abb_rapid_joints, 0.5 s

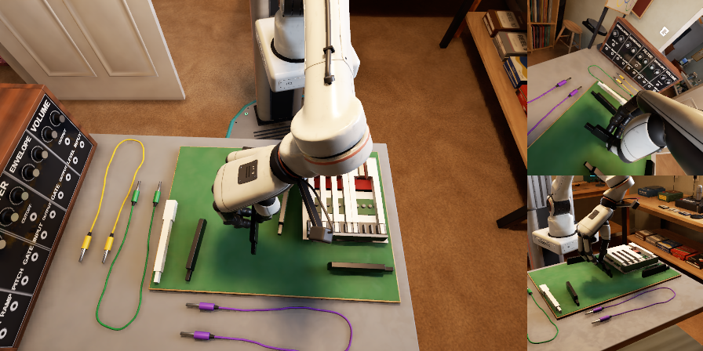R joints 13 35 69 -62 96 68, 672 -252 971, -3 9 -100, -23 -97 -8, 6, tips 21 53 176, 33 81 178, 9 81 177, -14 61 79, -31 60 72. Torso joints 455. Camera 894 -259 1545, -47 7 -88, 20 98 -3
MoveAbsJ [12.6,35.3,69.5,-62.0,96.0,68.2], vmax, fine, tool0;
g_MoveTo 6.3;
Set_thumb [21.2,53.2,176.2];
Set_index [33.4,80.9,177.6];
Set_middle [9.2,80.6,177.3];
Set_ring [-14.1,61.2,79.4];
Set_little [-31.3,59.8,72.4];
Set_torso [455.0];

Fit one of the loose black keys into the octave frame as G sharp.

MoveAbsJ [3.7,31.7,73.9,-57.5,102.3,71.9], vmax, fine, tool0;
g_MoveTo 0.0;
Set_thumb [22.3,66.5,172.1];
Set_index [32.2,74.8,175.5];
Set_middle [8.7,74.0,174.3];
Set_ring [-14.2,61.5,79.0];
Set_little [-30.5,59.3,72.7];
